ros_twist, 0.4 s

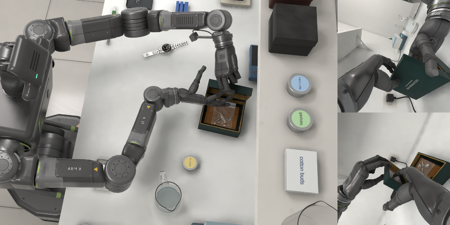R 674 192 892, 61 77 18, 79 -57 -24, 96, tips 15 -6 124, 21 100 125, 4 131 118, -17 145 97, -28 100 105. L 729 159 923, 50 -32 -81, 17 95 -27, 25, tips 15 -30 123, 24 -70 126, 7 -70 124, -10 -43 56, -22 -42 51. Camera 566 -466 2124, -3 39 -92, 99 10 1

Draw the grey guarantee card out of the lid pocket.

right_twist: {linear: {x: 0.014, y: -0.010, z: 0.040}, angular: {x: 0.31, y: -0.02, z: -0.10}}
right_gripper: {position: 0.096}
right_thumb: {thumb_x: 0.000, thumb_y: 0.000, thumb_z: 0.000}
right_index: {index_x: 0.000, index_y: 0.000, index_z: 0.000}
right_middle: {middle_x: 0.000, middle_y: 0.000, middle_z: 0.000}
right_ring: {ring_x: 0.000, ring_y: 0.000, ring_z: 0.000}
right_little: {little_x: 0.000, little_y: 0.000, little_z: 0.000}
left_twist: {linear: {x: 0.000, y: 0.000, z: 0.000}, angular: {x: 0.00, y: 0.00, z: 0.00}}
left_gripper: {position: 0.010}
left_thumb: {thumb_x: 0.000, thumb_y: 0.000, thumb_z: 0.000}
left_index: {index_x: 0.000, index_y: 0.000, index_z: 0.000}
left_middle: {middle_x: 0.000, middle_y: 0.000, middle_z: 0.000}
left_ring: {ring_x: 0.000, ring_y: 0.000, ring_z: 0.000}
left_little: {little_x: 0.000, little_y: 0.000, little_z: 0.000}
